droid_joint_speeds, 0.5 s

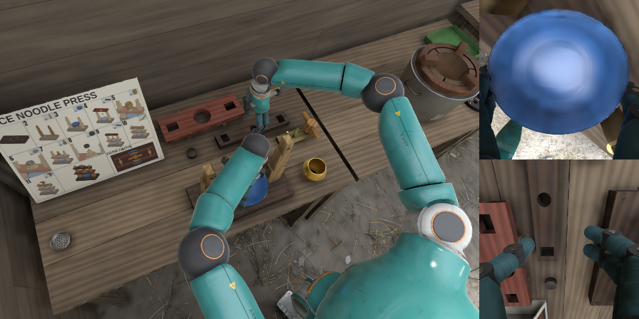R joints 117 64 -101 69 -70 74 44, 628 -304 139, 0 2 -100, -95 32 0, 56, tips 0 -37 145, 12 36 147, -12 36 146. L joints 125 16 -96 68 -73 73 8, 491 -125 113, -1 0 -100, 39 -92 -1, 126, tips 0 76 144, 12 -76 145, -12 -76 145. Torso joints 388. Base. Camera 316 211 1020, 25 -38 -89, -73 -68 9

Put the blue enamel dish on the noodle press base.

[0.00, 0.00, 0.00, 0.00, 0.00, 0.00, 0.00, 0.56, 0.000, 0.000, 0.000, 0.000, 0.000, 0.000, 0.000, 0.000, 0.000, -0.04, -0.07, -0.04, -0.16, 0.01, -0.02, -0.09, 0.05, 0.000, 0.000, 0.000, 0.000, 0.000, 0.000, 0.000, 0.000, 0.000, -0.001, 0.000, 0.000, 0.000]
